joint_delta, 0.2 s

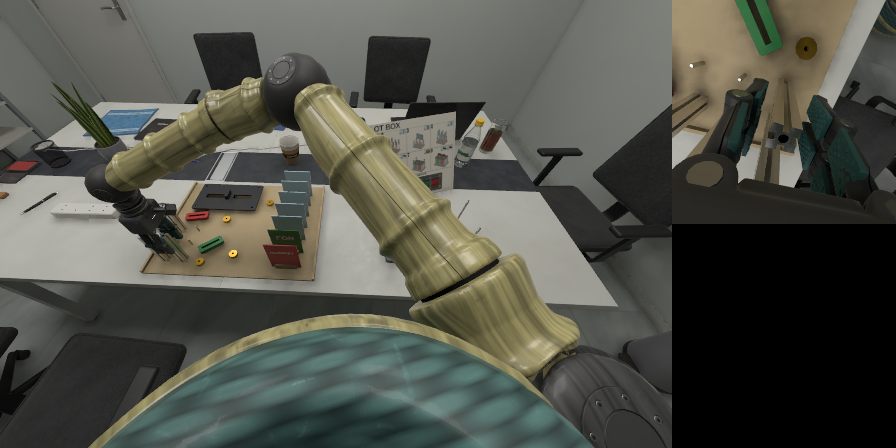R joints 105 -13 63 77 -67 -66 9, 656 362 111, 0 -1 -100, -95 30 0, 42. Torso joints 617. Base. Head -15 51. Camera 124 -20 709, 61 -16 -78, -26 -97 0

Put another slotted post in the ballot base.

R499501501499502499498460 B500500500 E500500
